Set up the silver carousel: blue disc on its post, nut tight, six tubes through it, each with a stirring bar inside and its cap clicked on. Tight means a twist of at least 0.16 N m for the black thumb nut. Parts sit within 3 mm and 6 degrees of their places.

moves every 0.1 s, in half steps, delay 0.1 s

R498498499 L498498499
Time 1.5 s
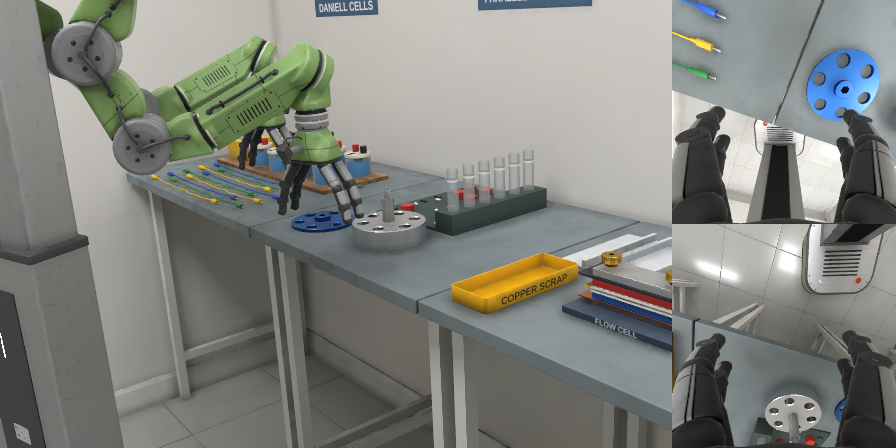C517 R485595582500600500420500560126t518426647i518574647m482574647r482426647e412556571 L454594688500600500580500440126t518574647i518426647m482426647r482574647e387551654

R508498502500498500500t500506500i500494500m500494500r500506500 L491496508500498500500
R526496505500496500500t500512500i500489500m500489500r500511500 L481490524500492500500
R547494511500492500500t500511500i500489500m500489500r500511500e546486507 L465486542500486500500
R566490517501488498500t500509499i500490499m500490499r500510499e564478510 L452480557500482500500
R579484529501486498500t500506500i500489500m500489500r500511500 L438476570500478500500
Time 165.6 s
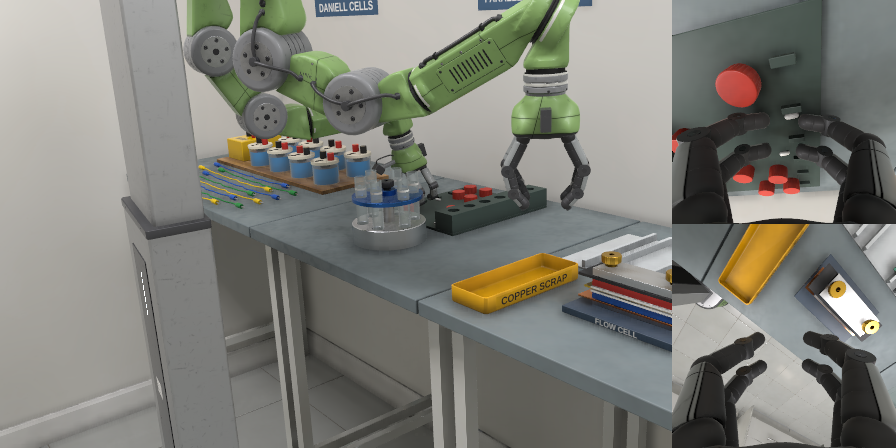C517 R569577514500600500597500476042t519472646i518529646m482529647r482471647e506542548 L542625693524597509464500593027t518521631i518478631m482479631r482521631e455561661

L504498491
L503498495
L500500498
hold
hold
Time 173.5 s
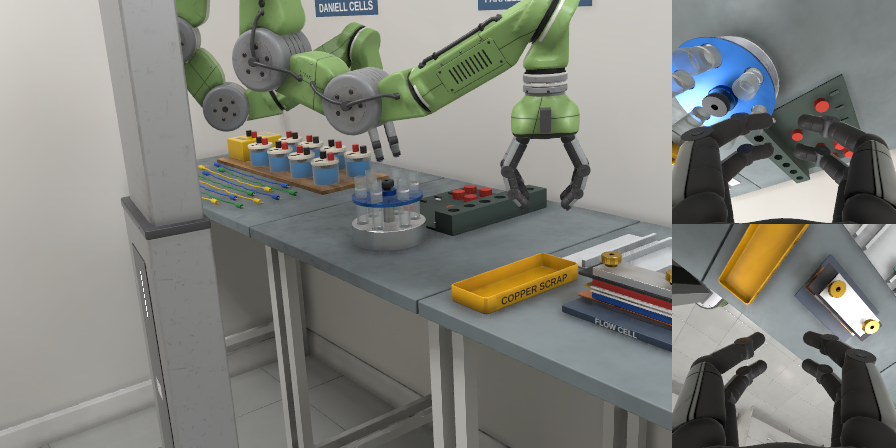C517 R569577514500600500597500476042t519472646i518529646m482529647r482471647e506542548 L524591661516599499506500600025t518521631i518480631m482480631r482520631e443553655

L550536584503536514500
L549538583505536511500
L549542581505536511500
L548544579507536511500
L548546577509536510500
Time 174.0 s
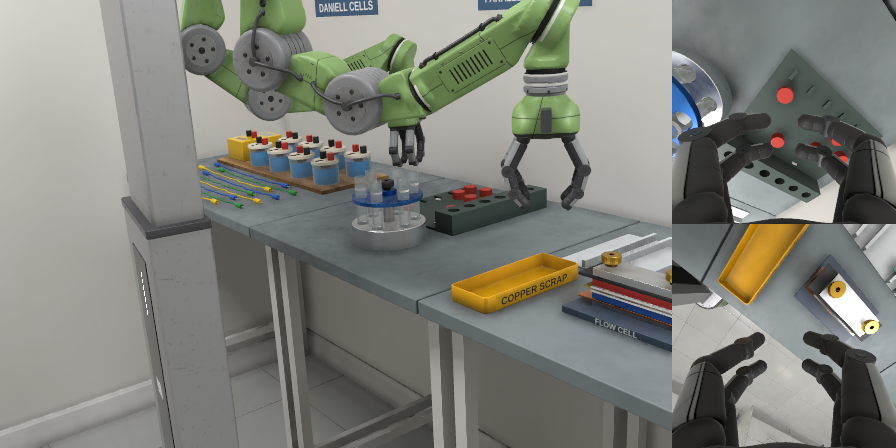C517 R569577514500600500597500476042t519472646i518529646m482529647r482471647e506542548 L538601683503600497538501592026t518521631i518479631m482480631r482521631e465550663

L545548573509538510500
L540548562509538510500
L533546551510536508500
L526544537510532506500
L518540524509526504500
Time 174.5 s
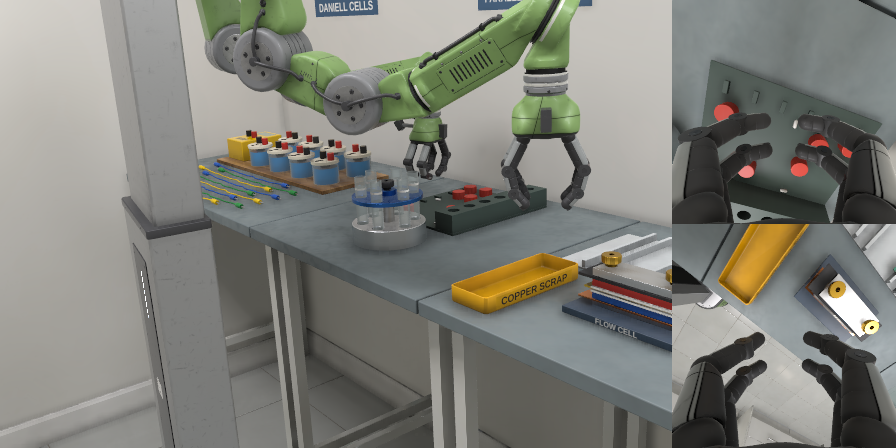C517 R569577514500600500597500476042t519472646i518529646m482529647r482471647e506542548 L548614700493600504566501575026t518521631i518479631m482480631r482521631e481545671

L509532512507516502500
L503524503504508501500
L498512500
L498504500
hold
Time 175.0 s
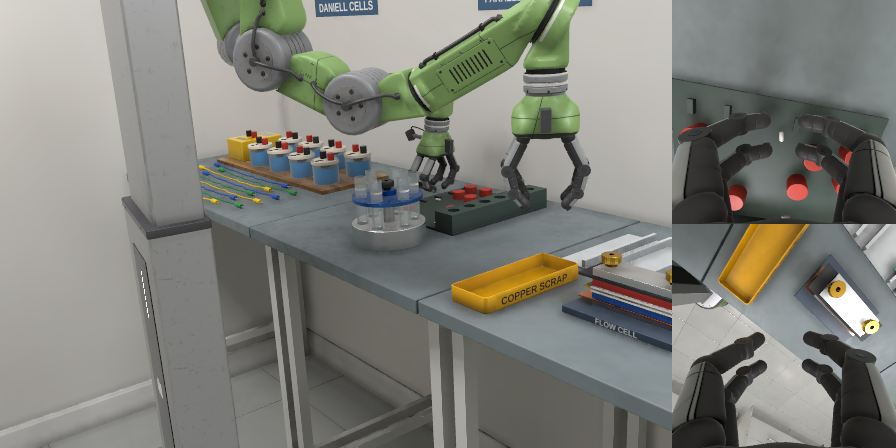C517 R569577514500600500597500476042t519472646i518529646m482529647r482471647e506542548 L551621702491599509574500568026t518521631i518479631m482480631r482521631e484545671

hold
hold
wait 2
L494512500t500493500i500505500m500506500r500495500
L491524498500502498500
L493528498i500505500m500506500r500495500
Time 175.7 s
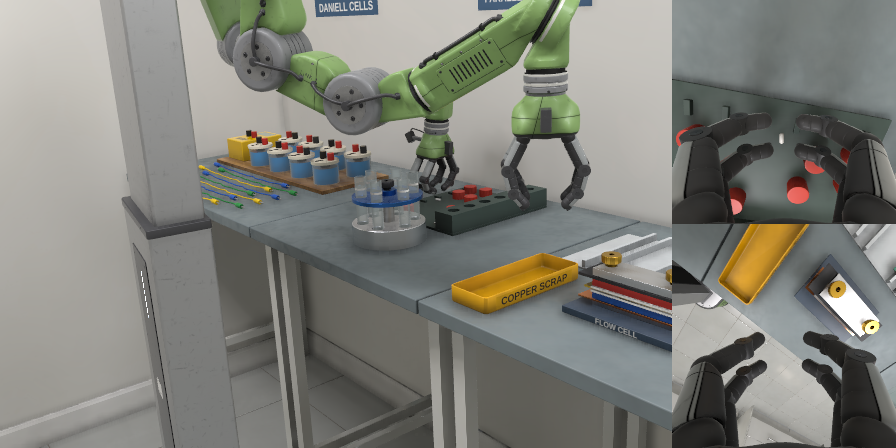C517 R569577514500600500597500476042t519472646i518529646m482529647r482471647e506542548 L550623702492599509574500567017t518516631i518482631m482484631r482517631e483546671

L496522501t500497500i500505500m500506500r500495500
L498514500500500500500i500505500m500506500r500495500
L498506500t500497500i500505500m500506500r500495500
L498502500500498500500t500496500i500505500m500506500r500494500
L496500501t500496500i500505500m500505500r500494500
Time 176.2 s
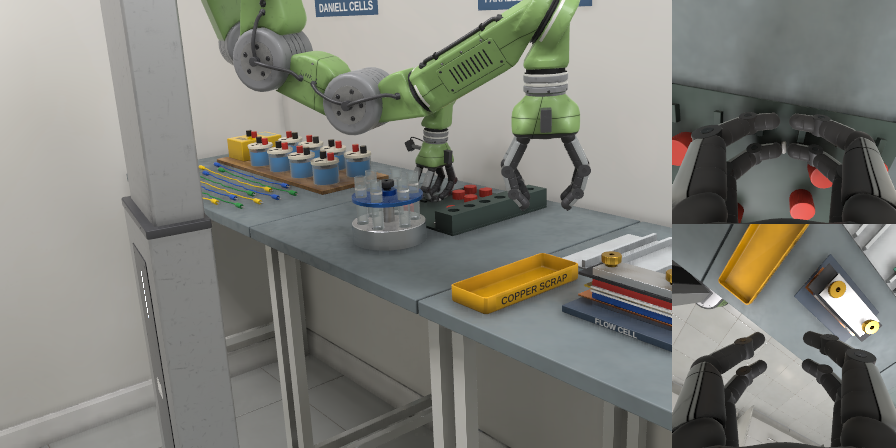C517 R569577514500600500597500476042t519472646i518529646m482529647r482471647e506542548 L550627702492599509574500567006t518511631i518489631m482492631r482511631e484546671

Lt500496500i500505500m500501500r500499500
Lt501496499i500505500r500500499
Lt501500499i500501499m500503498r500497498
Lt500499498i500503498m500506497r500494497
Li500502498m500505497
L496498501500502500500t500497498i500504497m500507496r500492496
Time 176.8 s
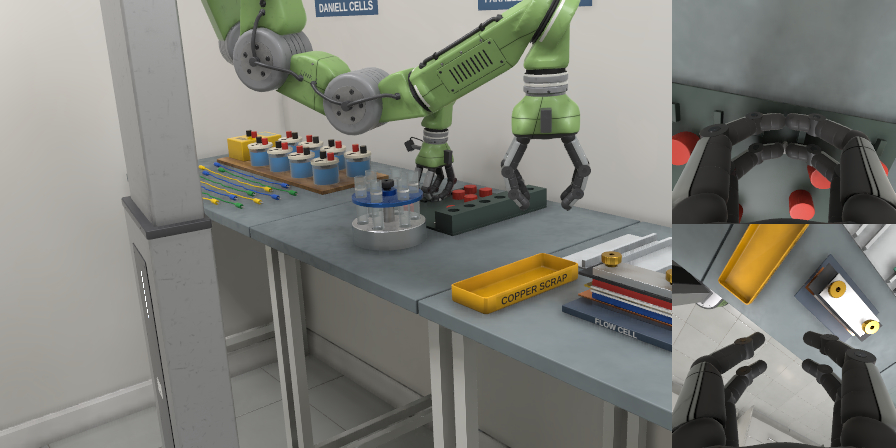C517 R569577514500600500597500476042t519472646i518529646m482529647r482471647e506542548 L550627702492599509574500568000t518508630i518494630m482493631r482510631e484546671

L496486501t500499500i500501499m500505498r500495498
L497470497t500499500m500505498
L495454487
L487444474t500499499m500505497
L481438455
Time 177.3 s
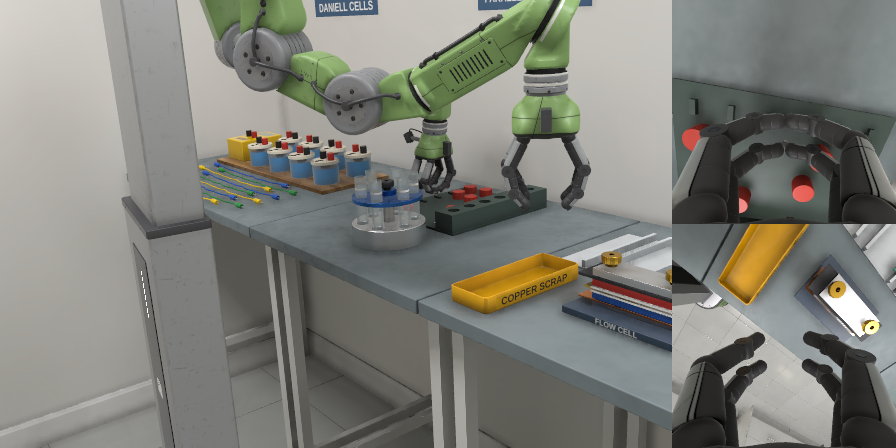C517 R569577514500600500597500476042t519472646i518529646m482529647r482471647e506542548 L549618699492599509574500567000t518507630i518494630m482493632r482510631e481547669

L474434438
L469434423
L467436416e465488466
L465440410
L464444406
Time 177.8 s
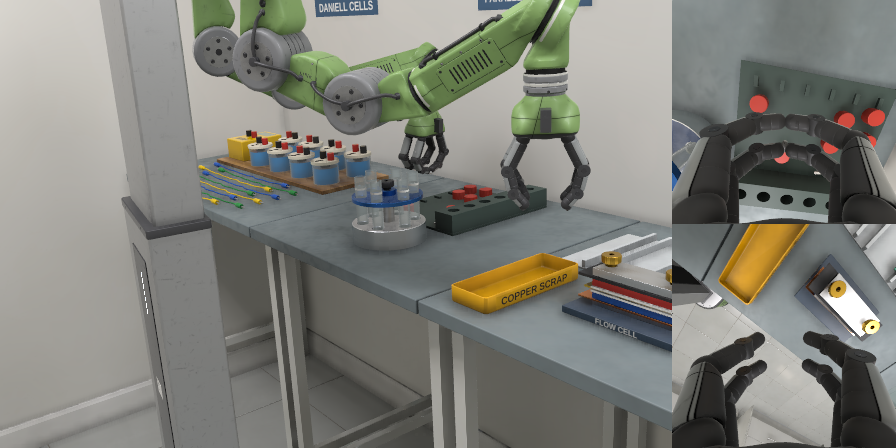C517 R569577514500600500597500476042t519472646i518529646m482529647r482471647e506542548 L541602679493599510574499567000t518507630i518494630m482493632r482510631e470546660

L464448404
L461452402
L461456401
L460460399
L460466397e476476477
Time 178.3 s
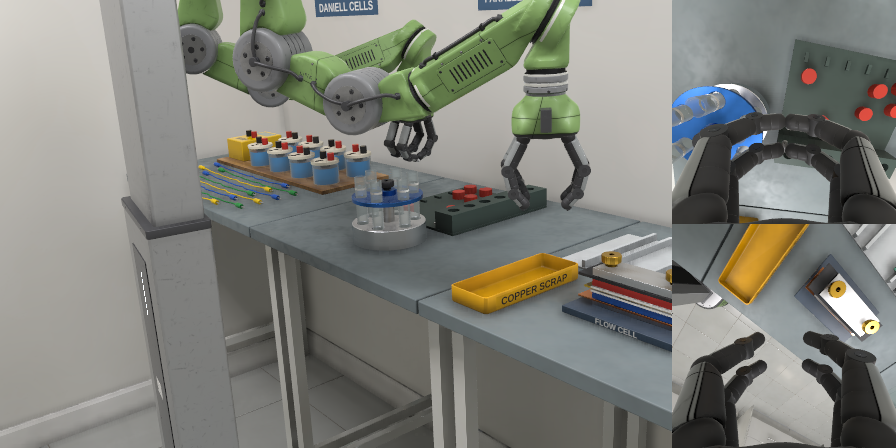C517 R569577514499600500597500476042t519472646i518529646m482529647r482471647e506542548 L533590656493599510574499567000t518507630i518494630m482493632r482510631e462543654

L460472399e478474479
L462484406e483476482
L467496416e488488484
L474514436
L481526455
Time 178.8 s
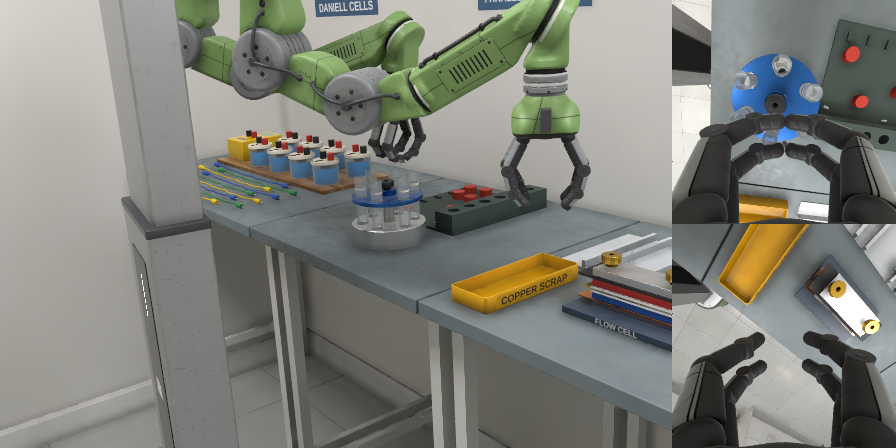C517 R569577514500600500597500476042t519472646i518529646m482529647r482471647e506542548 L523587630492599510574499567000t518507630i518494630m482493632r482510631e456539648

L490530478
L494524493
L498512500
hold
hold
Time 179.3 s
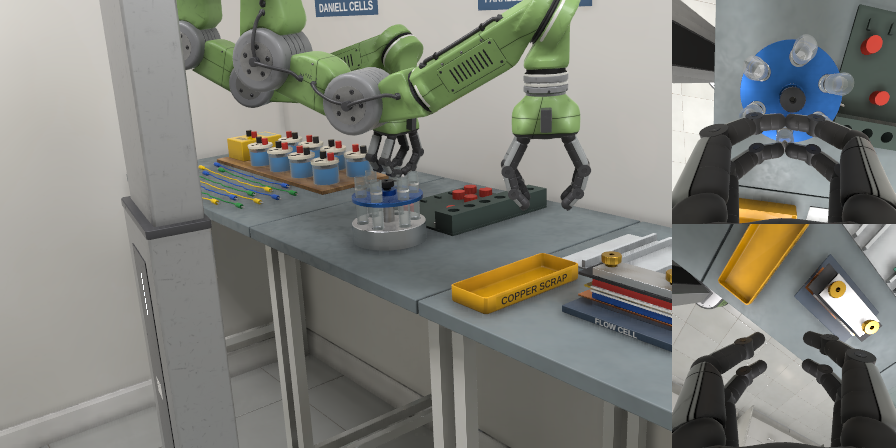C517 R569577514500600500597500476042t519472646i518529646m482529647r482471647e506542548 L523592627492599509574500567000t518507630i518494630m482493632r482510631e456542648

L496500501
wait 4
Lt500501500i500500499m500503498r500496498
L496494501t500506500i500494500m500497498r500502498
L498482500t500511502i500488501m500489499r500509499
L501474504t500511501i500487501m500487500r500511500
L515478519500502498500t500507500i500491501
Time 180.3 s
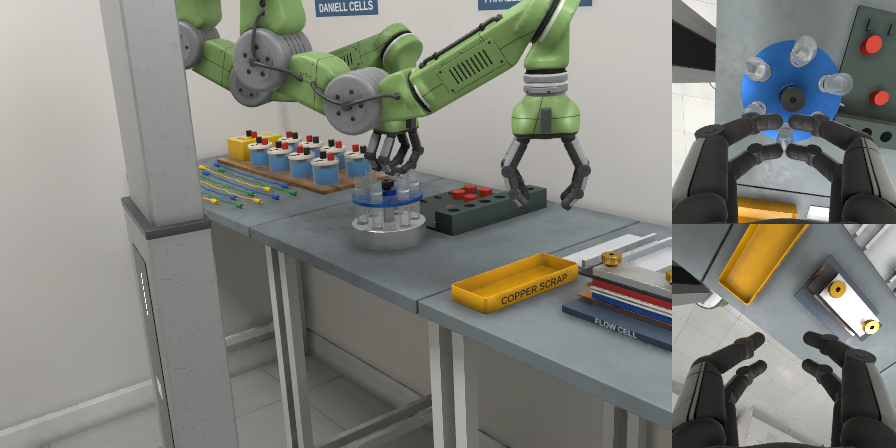C517 R569577514500600500597500476042t519472646i518529646m482529647r482471647e506542548 L523589627492599509574500567013t518516631i518486630m482487630r482514630e456540648

L533486533497502497500m500495500
L548494546495504497500
L559504555497504497500
L569510563497506495500
L573516568497506495500
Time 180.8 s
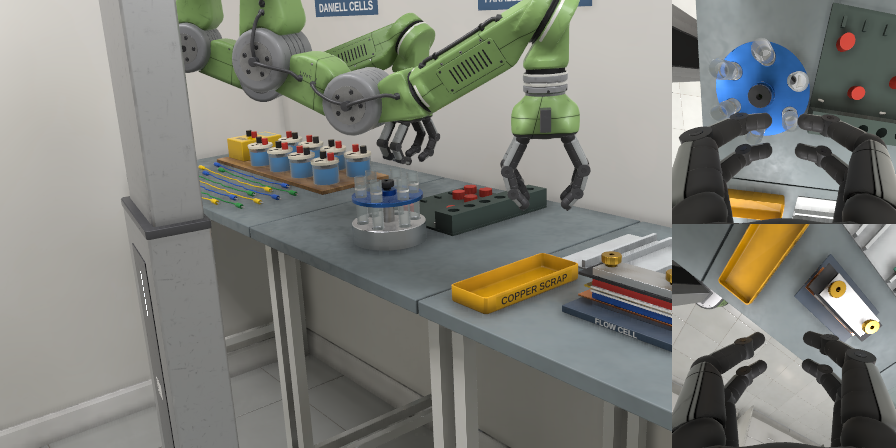C517 R569577514500600500597500476042t519472646i518529646m482529647r482471647e506542548 L534588637494600506576500565024t518521631i518480631m482480631r482520631e465540650

L575520570495504495500
L575522570495504495500
L575526570496506493500
L573532568496506493500
L572540567496504493500
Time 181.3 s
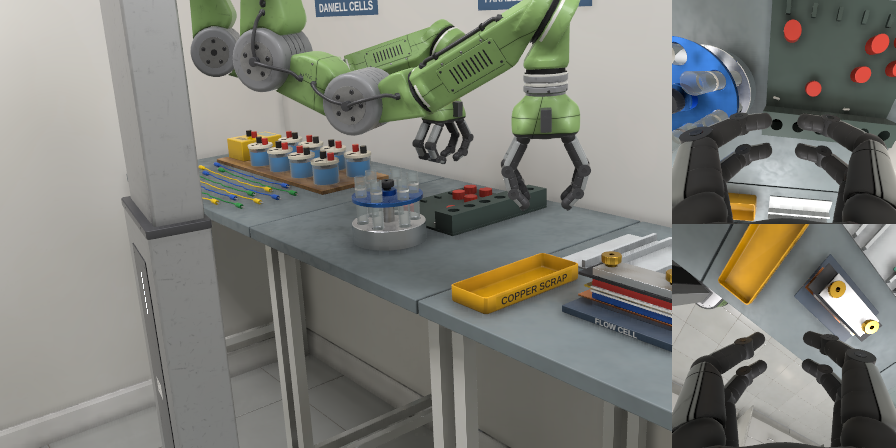C517 R569577514500600500597500476042t519472646i518529646m482529647r482471647e506542548 L555594655497600502579501561025t518521631i518480631m482480631r482520631e481539655

L569544563496504493500
L566552560496506493500
L559556555496506493500
L546560544497504495500
L535560533497504495500
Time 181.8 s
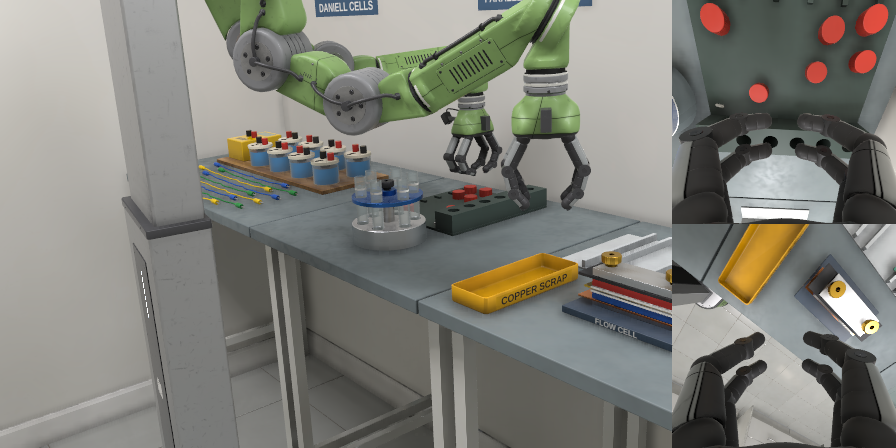C517 R569577514500600500597500476042t519472646i518529646m482529647r482471647e506542548 L573608671501600498582501557025t518521631i518480631m482480631r482520631e497535663

L521556519497504495500
L511548512497502495500
L503536505
L498524500499502496500
L496512499
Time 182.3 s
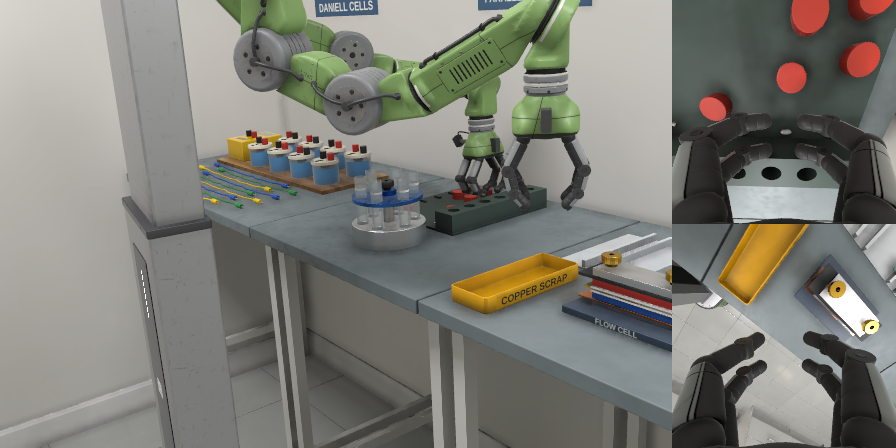C517 R569577514500600500597500476042t519472646i518529646m482529647r482471647e506542548 L578620675503600495583500555025t518521631i518480631m482480631r482520631e504532666

hold
hold
L496498501
hold
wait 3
L498508499
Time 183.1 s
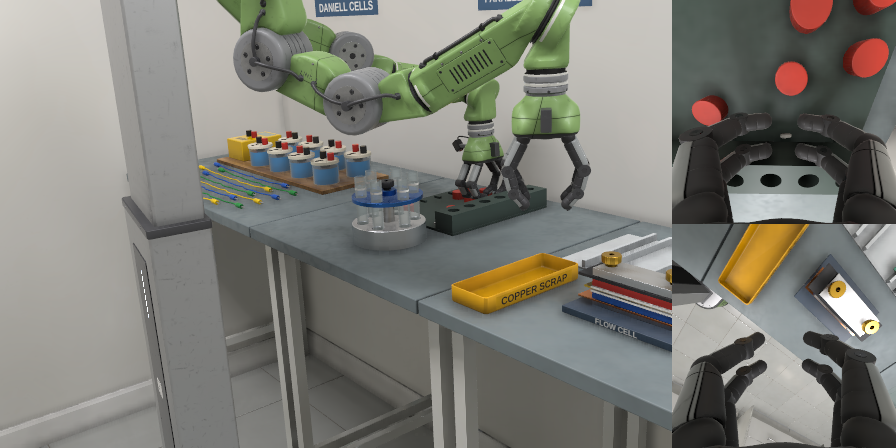C517 R569577514500600500597500476042t519472646i518529646m482529647r482471647e506542548 L578622675504600495584500555025t518521631i518480631m482480631r482520631e503533666

L499520496
L501524496
L499518496
L497510497
L495506497
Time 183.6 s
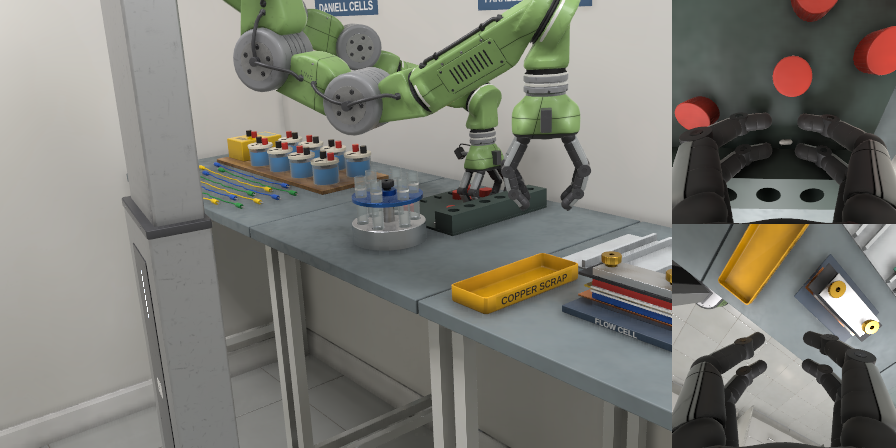C517 R569577514500600500597500476042t519472646i518529646m482529647r482471647e506542548 L579627674503600495584500555025t518521631i518480631m482480631r482520631e508529666

L491502496e495510497
L486498495e478534493
L483498496e472538495
L482498500e477530498
L482498502e481522499
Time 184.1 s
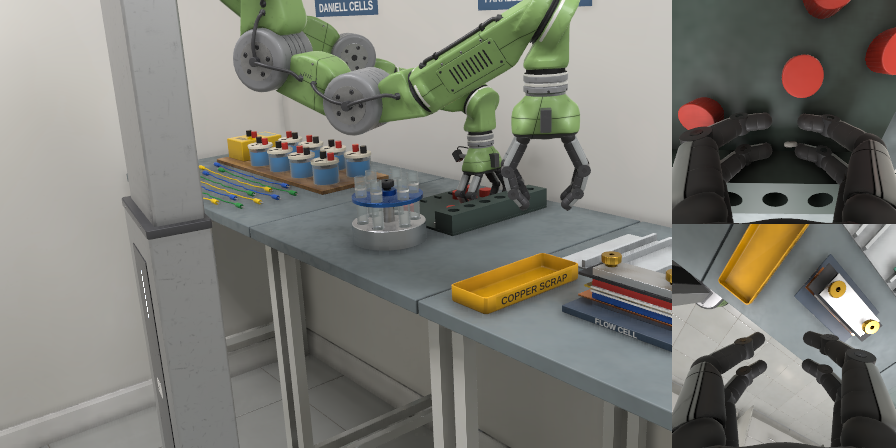C517 R569577514500600500597500476042t519472646i518529646m482529647r482471647e506542548 L576627673504600495584500555024t518521630i518480631m482480631r482520631e503535665

L484498502e484518500
Le492510500
L494498501
hold
hold
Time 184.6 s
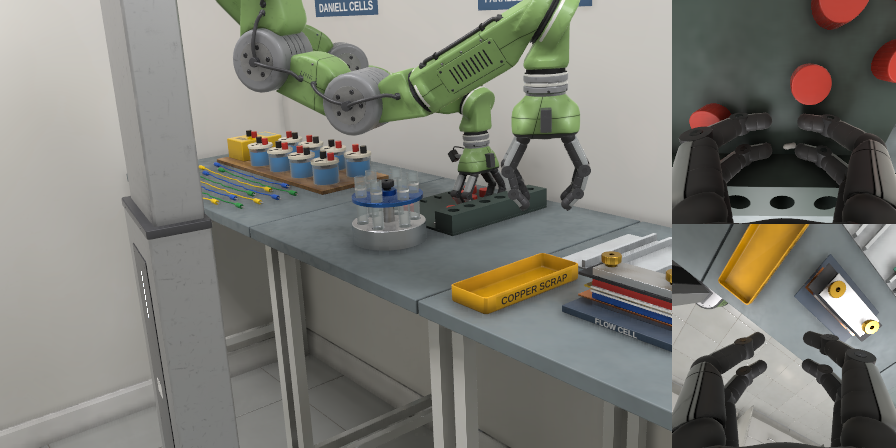C517 R569577514500600500597500476042t519472646i518529646m482529647r482471647e506542548 L575627673504600495584500555024t518521630i518480631m482480631r482520631e500538665

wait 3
L499500502500488500500t500494500i500505500m500505500r500495500
L501502504500476500500
L503502503500478500500i500505500m500505500r500495500
L500502502500484500500t500497500i500505500m500505500r500495500
Li500504500m500505500r500495499
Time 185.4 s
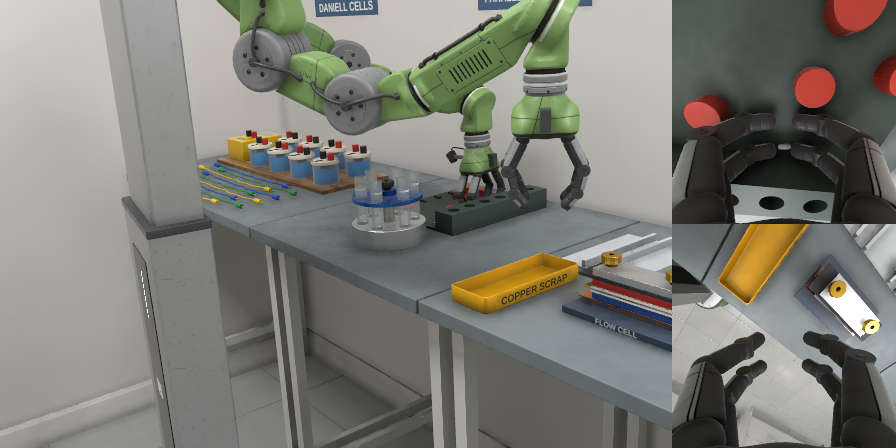C517 R569577514500600500597500476042t519472646i518529646m482529647r482471647e506542548 L576628674504600495576500565014t518515630i518485630m482485631r482515631e502537665

L496500501500496500500t500498501i500504501m500505500r500495500
Lt500497501i500504501m500501500r500499500
Lt500496500i500505500m500500499
Lt500496500i500505500m500500499r500500499
Lt500496500i500505500
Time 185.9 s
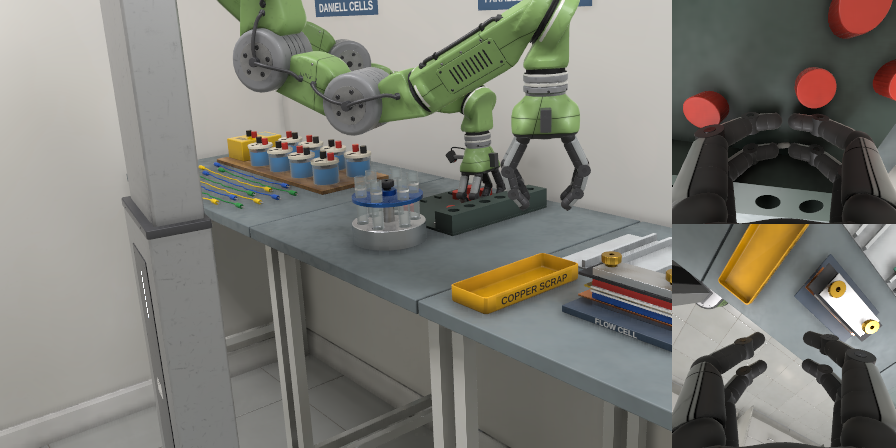C517 R569577514500600500597500476042t519472646i518529646m482529647r482471647e506542548 L576628674504600496574500568002t518510630i518491631m482487630r482513631e502537665

Lt500496500i500505500
L496502501500502500500t500496500
Lt500496500
L494500501500500498500t500500499i500503498m500503499r500497499
L494498501t500499497i500506496m500505497r500494497
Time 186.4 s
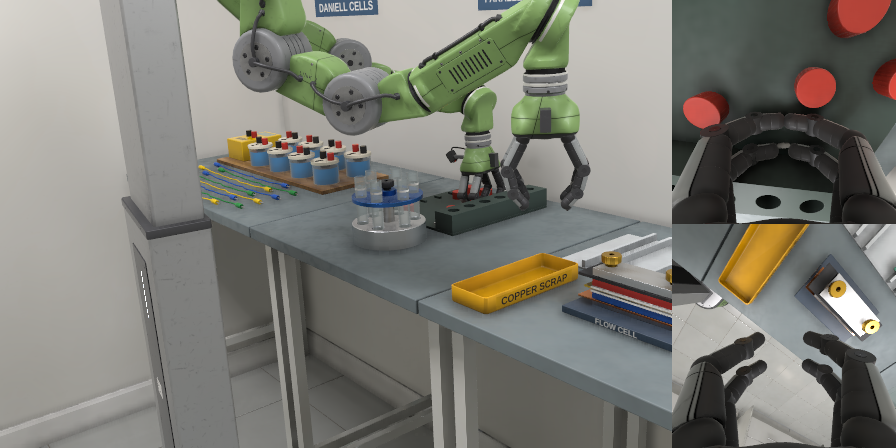C517 R569577514500600500597500476042t519472646i518529646m482529647r482471647e506542548 L576627674504600496574500567000t518506631i518494631m482487630r482513631e502537665

L495494503500502500500t500499498
L495486503t500497498m500506497
L495480503t500497499i500505498r500494497
L493480504
L495482503
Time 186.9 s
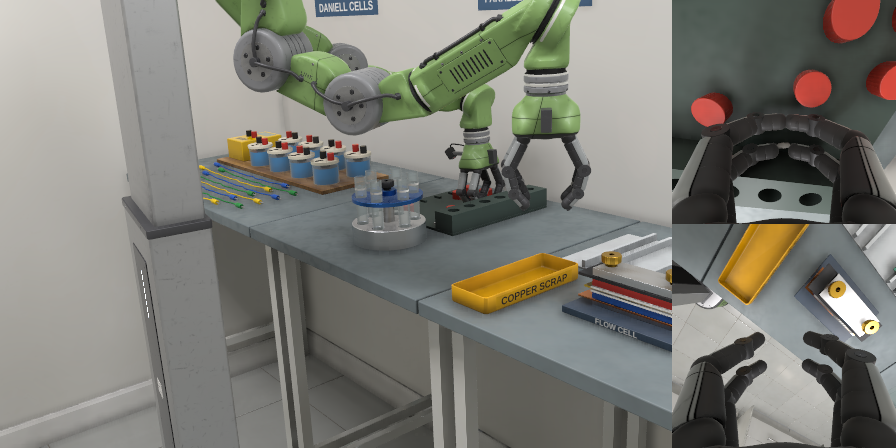C517 R569577514500600500597500476042t519472646i518529646m482529647r482471647e506542548 L575624675504600496574500567000t518507630i518495630m482487630r482513631e499539665

hold
hold
Lt500499500i500502499m500504499r500496499
hold
Lt500499499r500496498
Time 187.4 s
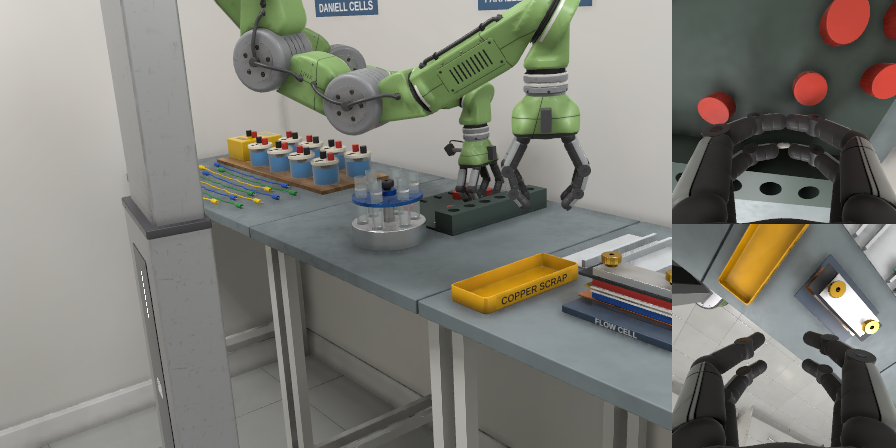C517 R569577514500600500597500476042t519472646i518529646m482529647r482471647e506542548 L575624675504600496574500567000t518508631i518495630m482487631r482513631e499539665

hold
L496490501
L494478500m500504498
L489464499
L482452494
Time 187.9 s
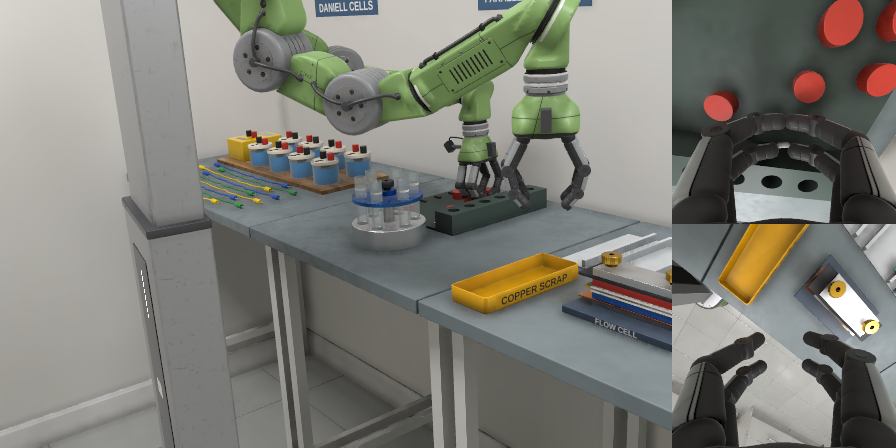C517 R569577514500600500597500476042t519472646i518529646m482529647r482471647e506542548 L574620674504600496574500567000t518508630i518495630m482487631r482513631e497541665

L470442487
L455438478t500499499
L441436471
L430436466
L421440464
